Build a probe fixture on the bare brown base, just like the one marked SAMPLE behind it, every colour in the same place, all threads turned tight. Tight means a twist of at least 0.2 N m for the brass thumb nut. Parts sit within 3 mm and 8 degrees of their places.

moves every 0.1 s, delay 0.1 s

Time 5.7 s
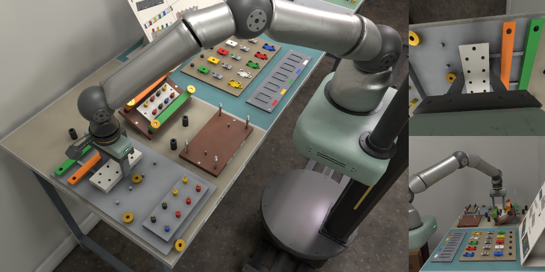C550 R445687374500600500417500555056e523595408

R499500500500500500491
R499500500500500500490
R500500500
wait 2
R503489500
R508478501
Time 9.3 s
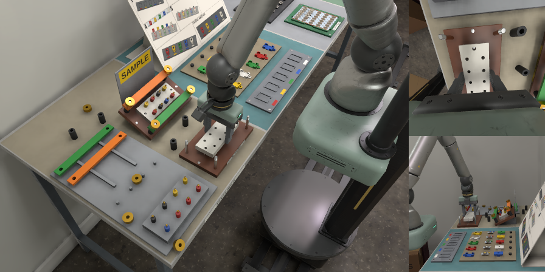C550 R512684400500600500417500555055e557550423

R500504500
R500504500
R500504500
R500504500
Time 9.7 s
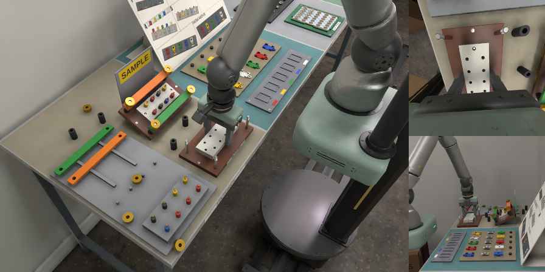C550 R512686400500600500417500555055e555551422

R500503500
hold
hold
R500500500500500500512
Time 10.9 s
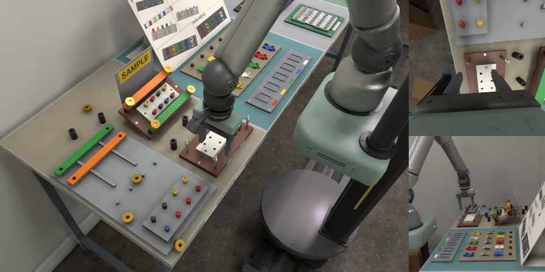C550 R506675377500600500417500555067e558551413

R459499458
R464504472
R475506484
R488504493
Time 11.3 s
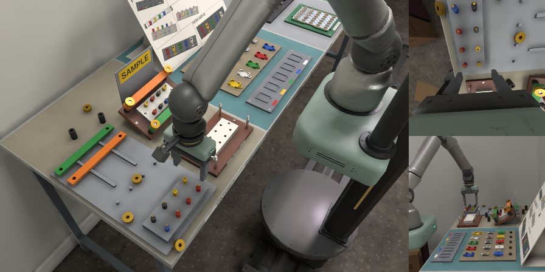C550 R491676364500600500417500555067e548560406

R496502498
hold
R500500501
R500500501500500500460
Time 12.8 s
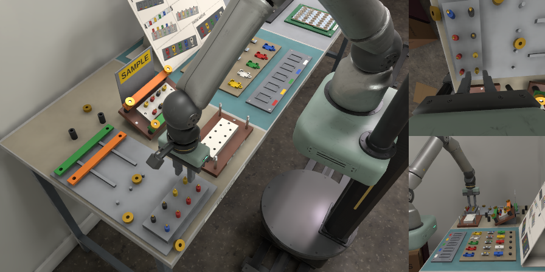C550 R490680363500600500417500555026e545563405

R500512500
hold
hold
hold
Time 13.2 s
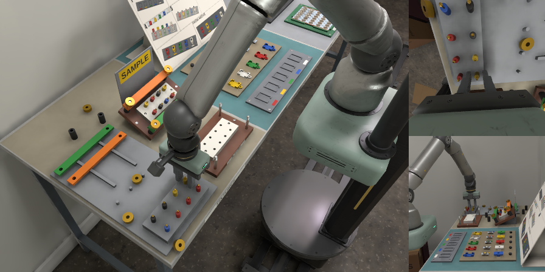C550 R490685363500600500417500555026e543565404

R500500500500500500482
hold
hold
hold
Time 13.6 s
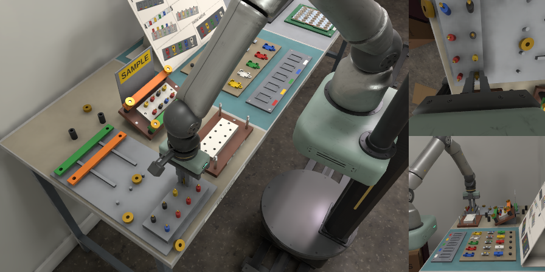C550 R490685363500600500417500555011e543565404

hold
R500500500500500500497
R500500500500500500504
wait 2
R500491500
R501482502
R506480513
R513483526
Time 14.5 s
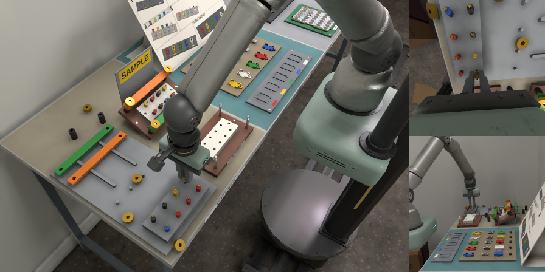C550 R491680364500600500417500555011e545563405

R521488541
R527492553
R530497559500500499500
R530500559
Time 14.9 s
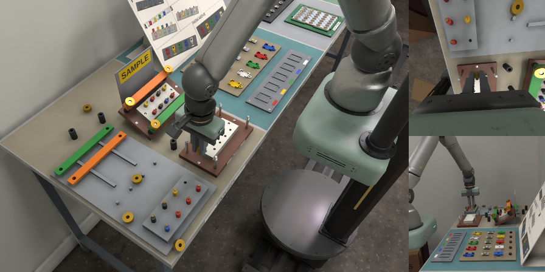C550 R502676387500600500417500555011e556551418

R528503556
R526504551
R519507536
R511509522
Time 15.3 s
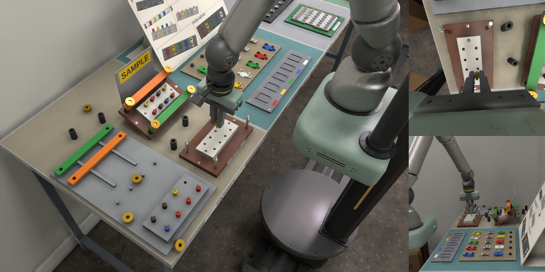C550 R513677408500600500417500555011e563546428

R505506510
hold
hold
hold
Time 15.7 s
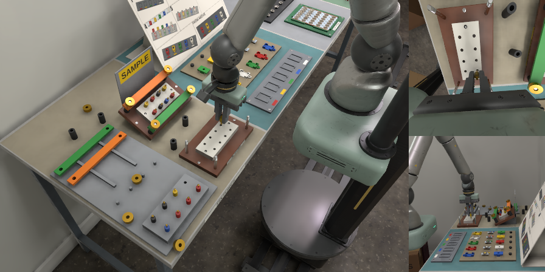C550 R514679411500600500417500555011e563546428

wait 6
R499501501
R499503501
R499504500
R500505500
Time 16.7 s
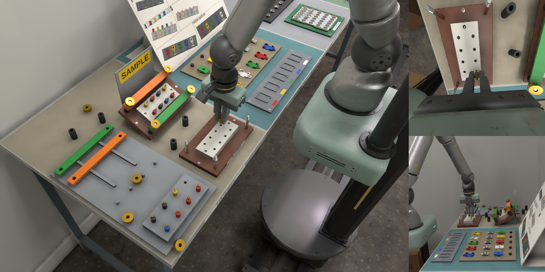C550 R514680411500600500417500556011e563547428

R500505500
R501505500
R500505500
R500505500500500501500
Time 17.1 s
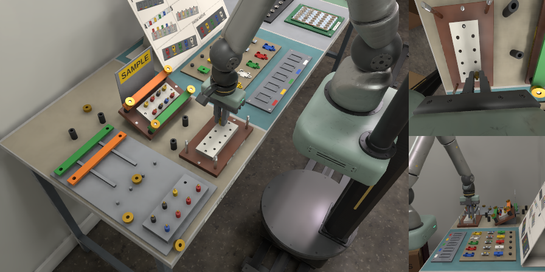C550 R514682411500600500417500555011e560548428

R500504500
R500503499
hold
R500501500
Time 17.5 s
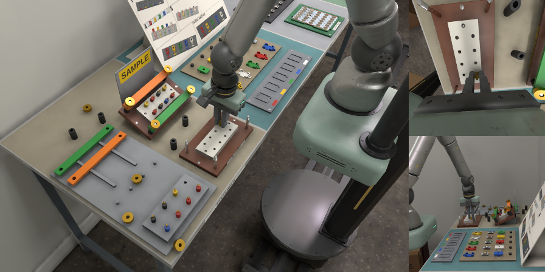C550 R514684411500600500417500555011e560548428

hold
hold
R500500500500500500515
R500498500
R500490500
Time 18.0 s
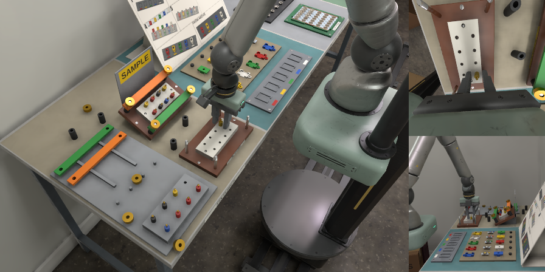C550 R514684411499600500417500555026e560548428

R500482499
R497479495
R493482488
R485487473
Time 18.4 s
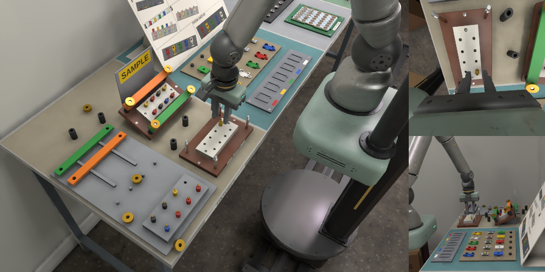C550 R513675408499600500417499555026e565545428

R477492459
R472495449
R470497445
R470499443
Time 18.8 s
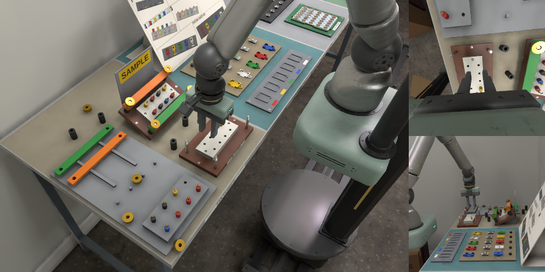C550 R501672388500600500417500556026e557550419

R469501443
R469502444e476525469
R469503444e477528468
R471504447e479530470
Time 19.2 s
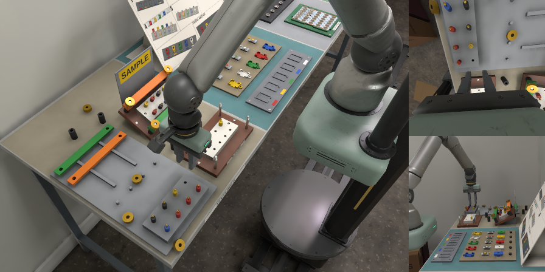C550 R489673366500600500417500555026e549558410

R474505453e481530472
R481506465
R488506477
R494504490
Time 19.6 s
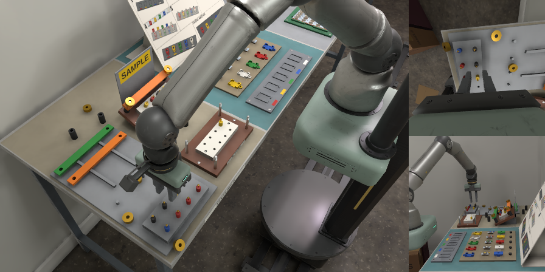C550 R479676347500600500417500555026e540572396

R498501497
hold
hold
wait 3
R500509500
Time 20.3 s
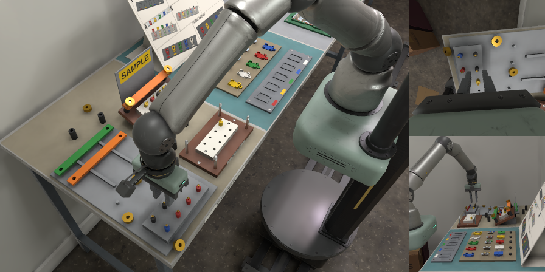C550 R479676346500600500417500555026e540573396

R500518500500500499500
R500522500
R500519500
R500511500
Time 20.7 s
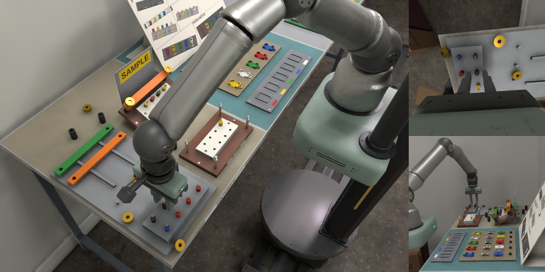C550 R479683346501600500417500555026e537577395

R500504500
hold
hold
R500500500500500500483
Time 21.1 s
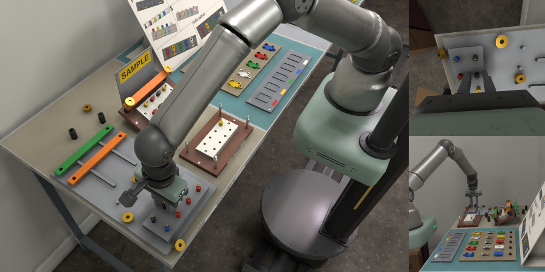C550 R479685346500600500417500555026e537578395

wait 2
R500500500500500500497
hold
R500500500500500500497
R500500500500500500497
R500500500500500500497
R500500500500500500497
R500500500500500500497
R500500500500500500497
R500495500500500500497
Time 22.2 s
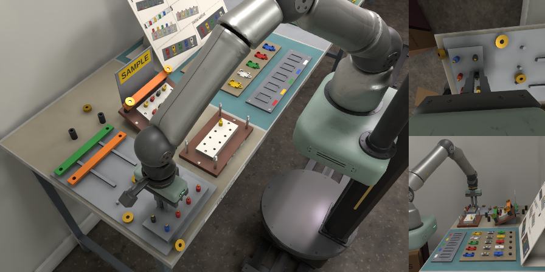C550 R479685346500600500417500555011e537578395

R500485500500500500497
R504477508500500500497
R510472521500500500497
R519475536500500500497
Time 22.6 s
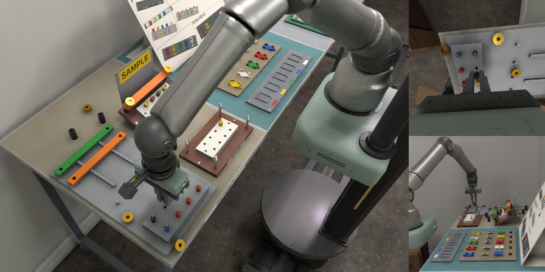C550 R480678348500600500417500555011e539574396

R526482549500500500497
R530490556500500499497
R531496558500500499497
R531500558500500500497
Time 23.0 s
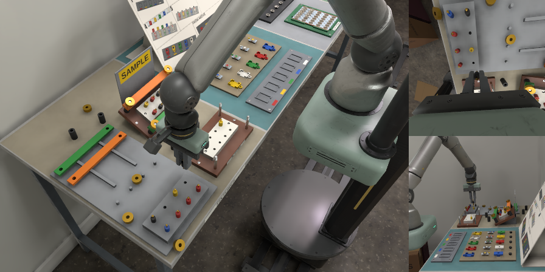C550 R493671373500600500417500555011e551556413

R531503558500500500497
R530507556500500499497
R528512552501500499497
R522514542501500499497
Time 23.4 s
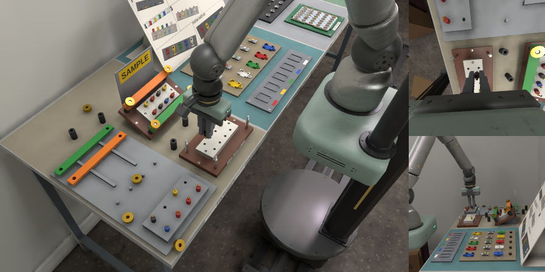C550 R506674398500600500417500555011e560548424

R514515526500500500497
R507512513500500500504
R503506504
hold
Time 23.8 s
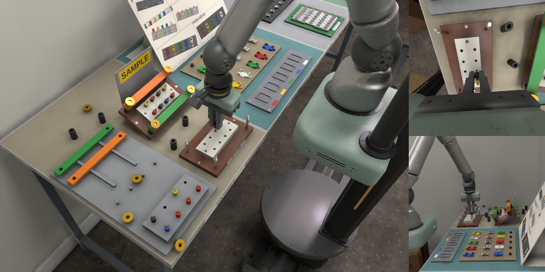C550 R510679405501600500417501555011e560548426

hold
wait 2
R499500500
hold
hold
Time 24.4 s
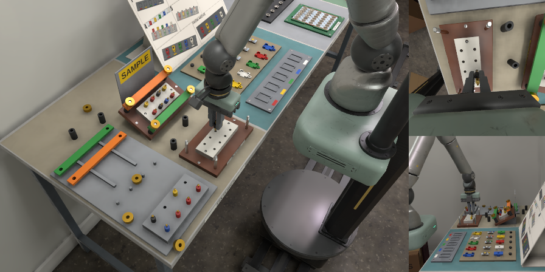C550 R510679405501600500417501555011e560548426

R500500499
hold
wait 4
R500501501
hold
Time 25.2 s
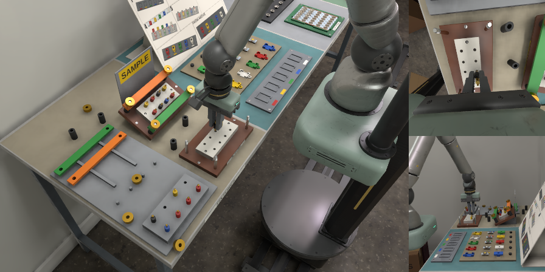C550 R510679405501600500417501555011e560548426

R500502501
R501504500
R501505500
R500505500
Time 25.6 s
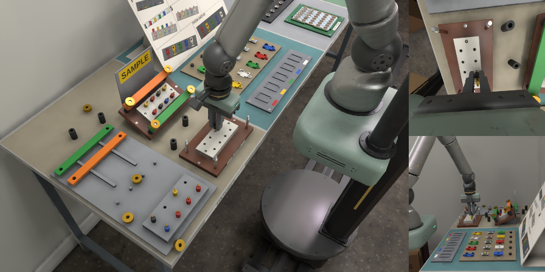C550 R510681405501600500417501555011e559549426

R500505500
R500505500
R500504500
R500505500
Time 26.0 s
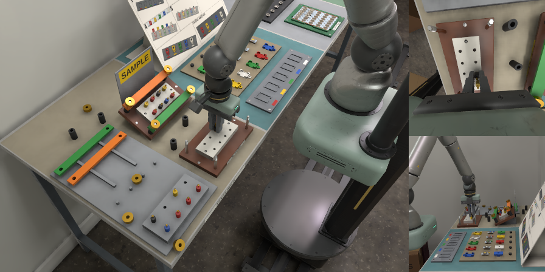C550 R510683405501600500417501555011e557550426

R500504500
hold
hold
R500500500500500500515
R500498500
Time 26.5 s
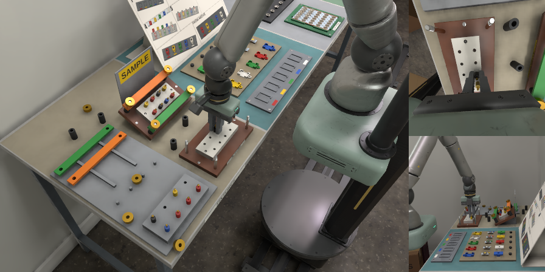C550 R510684405500600500417501555011e557550426

R500490500
R499482499
R498477493
R496477485
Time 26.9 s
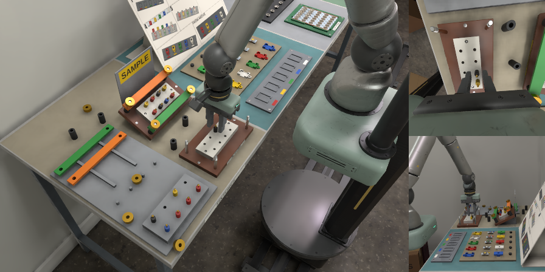C550 R510680405500600500417501555026e560548426

R492481468
R488486453
R486492443
R486496440
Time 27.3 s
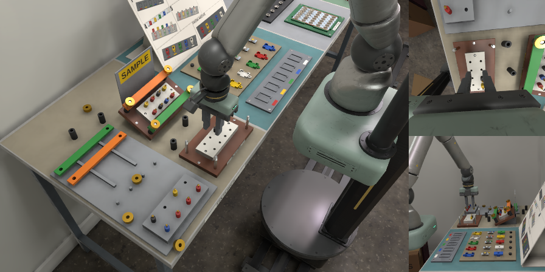C550 R507671392500600500417501555026e562547422

R486499441
R487502445
R489505456
R492508468
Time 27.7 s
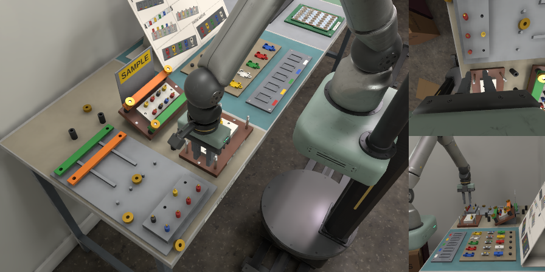C550 R501670366501600500417501555026e554554410

R496512484
R499515495
R500510500
hold
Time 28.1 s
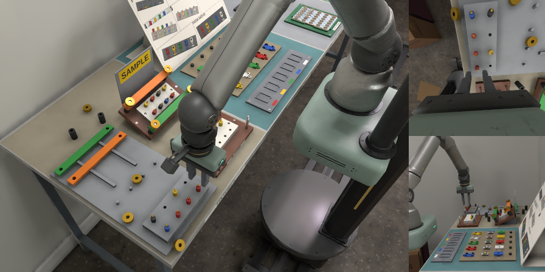C550 R499676358501600500417501556026e550559404

hold
hold
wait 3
R500509500
R499518500500500501500
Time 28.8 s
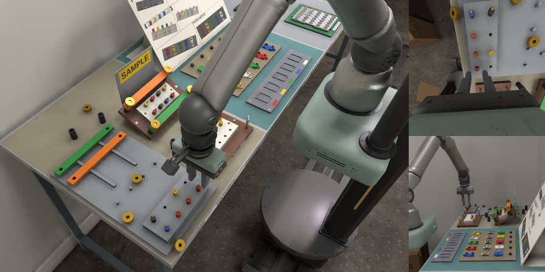C550 R499676358501600500417501555026e550559404

R499521500
R500518500
R500512500
hold
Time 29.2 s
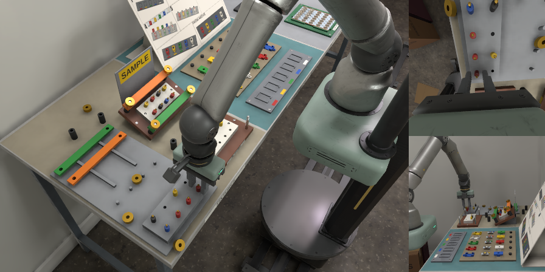C550 R499685358500600500417500555026e546563402

hold
hold
R500500500500500500483
hold
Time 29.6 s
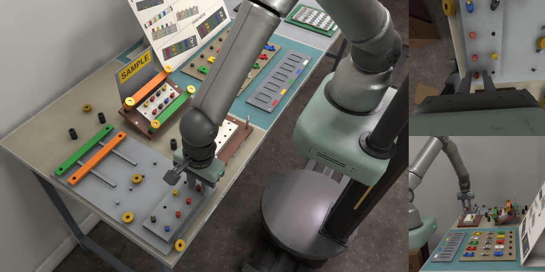C550 R498685358500600500417500555021e546563402

hold
R500500500500500500496
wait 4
R500489500
R501478503
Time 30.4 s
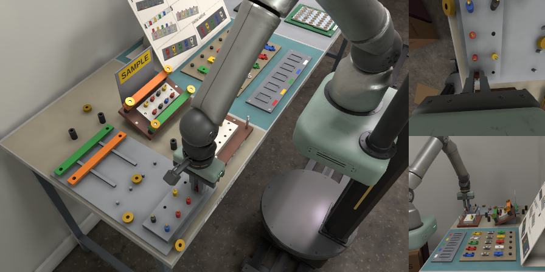C550 R498684358500600500417500555011e547562402

R504470518
R507469536
R510478554e524475528
R512492564
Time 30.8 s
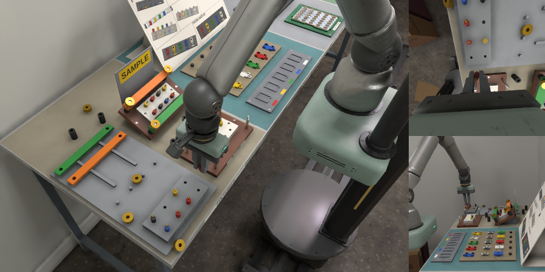C550 R501672372499600500417500555011e556552412

R512505565
R511512560
R508517542
R504518523
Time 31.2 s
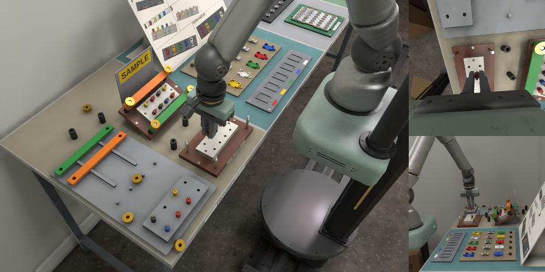C550 R506676397500600499417500556011e559549423

R502512509
hold
R500500500
hold
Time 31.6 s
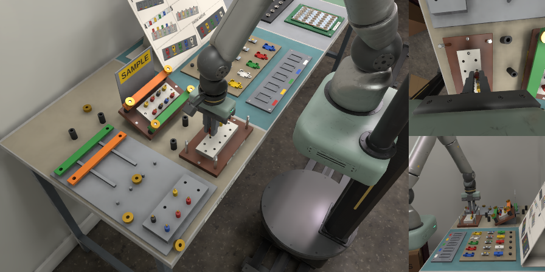C550 R506679399500600500417500555011e558549423

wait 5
R500501500
R500503500
R500504500
R500505500
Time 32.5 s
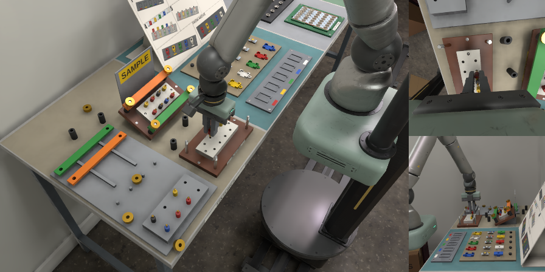C550 R506680399500600500417500556011e557550423

R500505500
R500505500
R500505500
R500505500
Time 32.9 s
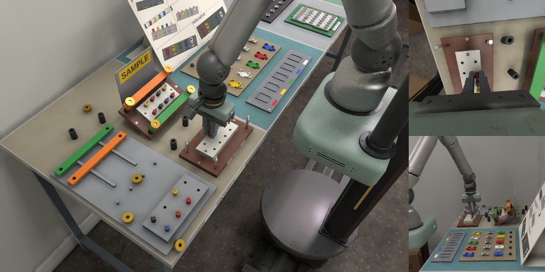C550 R506682399500600500417500555011e556551423

R500504499
R500503499
R500502500
hold
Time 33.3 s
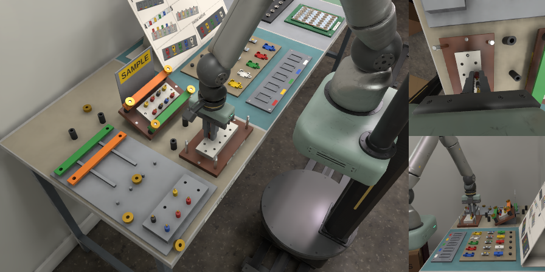C550 R506684399500600500417500555011e554552422

hold
R500500500500500500515
R500497500
R500489500
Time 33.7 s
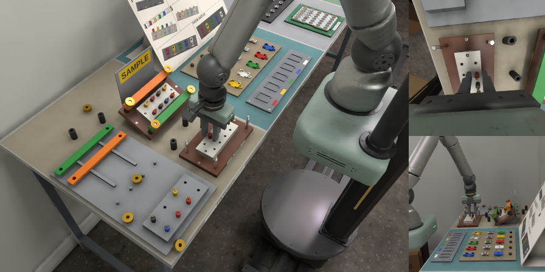C550 R506683399500600500417500555026e555552423

R500481499
R497478493
R492481484
R484487468
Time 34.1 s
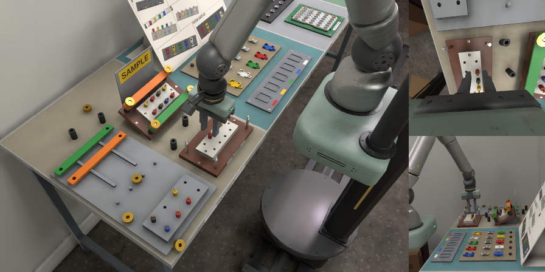C550 R505675396499600500417500555026e559549423

R477492452
R472497443
R471500441
R472503443
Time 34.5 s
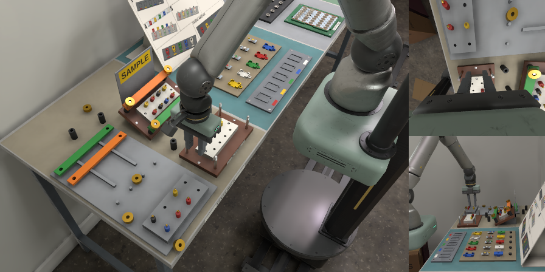C550 R493673373500600500417500555026e551556412

R475506448
R481508462
R488508476500500500500
R494505489
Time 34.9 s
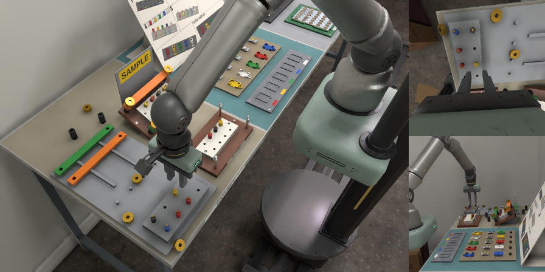C550 R485675356500600500417500555026e544564404

hold
R500500500
hold
hold
hold
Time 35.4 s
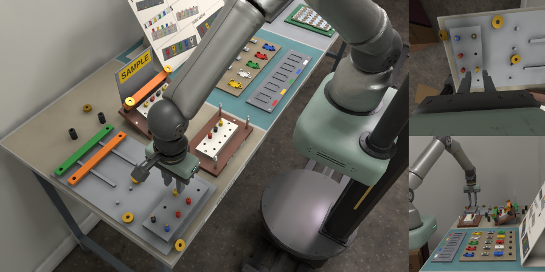C550 R484676354500600500417500555026e543567401

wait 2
R500508501
R500517501
R499521500
R499519500
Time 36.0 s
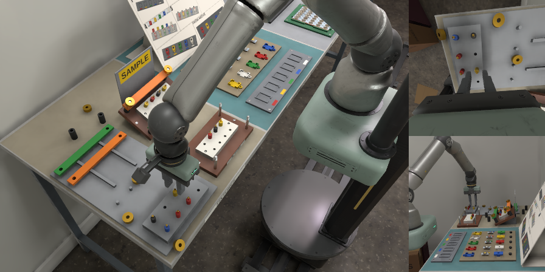C550 R485680355500600500417500555026e542568401

R500511500
hold
R500500500
hold
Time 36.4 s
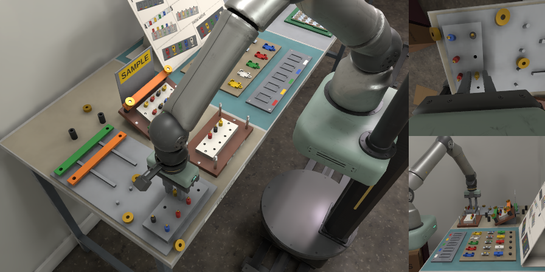C550 R484685355500600500417500555026e540571400

R500500500500500500483
hold
hold
R500500500500500500496
